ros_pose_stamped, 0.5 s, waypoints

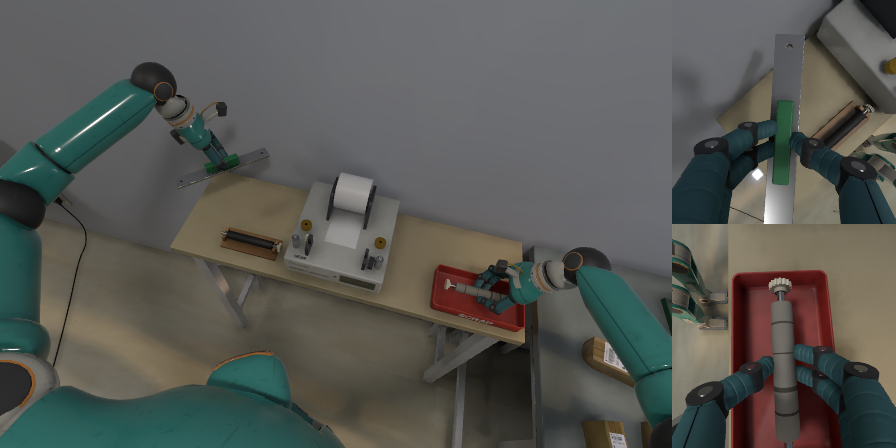R 509 -361 830, 4 42 -91, 100 0 4, 15, tips 0 -16 145, 12 16 146, -12 15 146. L 594 307 969, 21 -20 -96, -69 -72 0, 9, tips 0 13 145, 12 -14 147, -12 -14 146. Base. Camera 107 -89 1586, 54 12 -84, 27 -96 4
right_pose: {position: {x: 0.5090, y: -0.3610, z: 0.8299}, orientation: {x: -0.688, y: -0.693, z: -0.168, w: 0.139}}
right_gripper: {position: 0.0148}
right_thumb: {thumb_x: 0.0000, thumb_y: -0.0162, thumb_z: 0.1447}
right_index: {index_x: 0.0115, index_y: 0.0159, index_z: 0.1459}
right_middle: {middle_x: -0.0115, middle_y: 0.0155, middle_z: 0.1462}
left_pose: {position: {x: 0.5939, y: 0.3069, z: 0.9686}, orientation: {x: 0.918, y: -0.368, z: 0.135, w: 0.055}}
left_gripper: {position: 0.0092}
left_thumb: {thumb_x: 0.0000, thumb_y: 0.0126, thumb_z: 0.1446}
left_index: {index_x: 0.0115, index_y: -0.0136, index_z: 0.1465}
left_middle: {middle_x: -0.0115, middle_y: -0.0137, middle_z: 0.1462}
base: {forward: 0.0000, left: 0.0000, turn_left: 0.000}

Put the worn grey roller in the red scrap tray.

right_pose: {position: {x: 0.5088, y: -0.3612, z: 0.8049}, orientation: {x: -0.688, y: -0.693, z: -0.168, w: 0.139}}
right_gripper: {position: 0.0022}
right_thumb: {thumb_x: 0.0000, thumb_y: -0.0173, thumb_z: 0.1447}
right_index: {index_x: 0.0115, index_y: 0.0170, index_z: 0.1459}
right_middle: {middle_x: -0.0115, middle_y: 0.0165, middle_z: 0.1462}
left_pose: {position: {x: 0.5935, y: 0.3072, z: 0.9703}, orientation: {x: 0.918, y: -0.368, z: 0.135, w: 0.055}}
left_gripper: {position: 0.0000}
left_thumb: {thumb_x: 0.0000, thumb_y: -0.0184, thumb_z: 0.1255}
left_index: {index_x: 0.0115, index_y: 0.0163, index_z: 0.1305}
left_middle: {middle_x: -0.0115, middle_y: 0.0142, middle_z: 0.1313}
